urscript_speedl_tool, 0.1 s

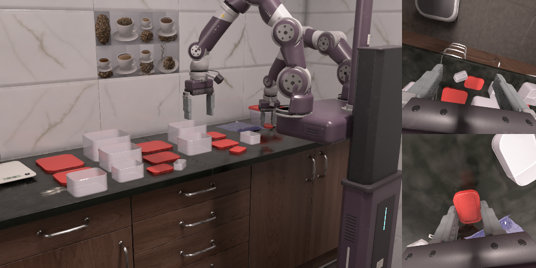R 330 489 2086, -2 98 18, -99 0 -14, 42. L -7 317 1510, 0 100 0, -75 0 -66, 94. Base. Camera 1411, 0 25 97, 100 0 0

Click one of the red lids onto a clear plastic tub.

speedl(in_tool([0.035, 0.036, -0.045, 0.14, 0.01, 0.71]), a=5) # right
rq_move(168) # right
speedl(in_tool([0.000, 0.000, 0.000, 0.00, 0.00, 0.00]), a=5) # left
rq_move(0) # left
set_base([0.000, 0.000, 0.00])
